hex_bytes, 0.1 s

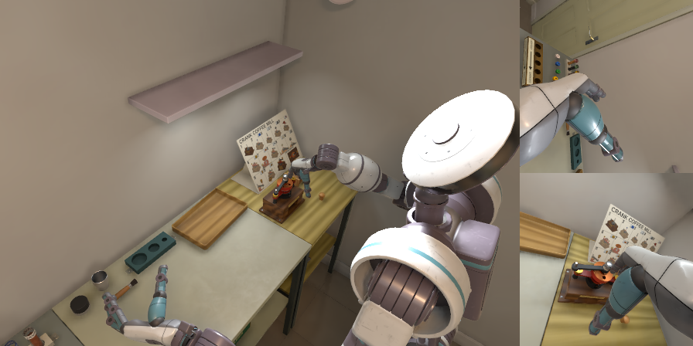R 215 1005 1168, -1 100 1, -52 -1 85, 84, tips 22 -14 152, 18 126 153, 9 54 93. L -265 749 477, -40 -11 91, 87 -36 34, 119, tips 21 14 152, 30 -130 154, 6 -130 154. Base. Camera 2001, 3 63 78, 100 -4 0

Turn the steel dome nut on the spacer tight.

8598188038008008004B08008008008008008008008008008008008008008008000008008008008008008008008008007FE7FF804
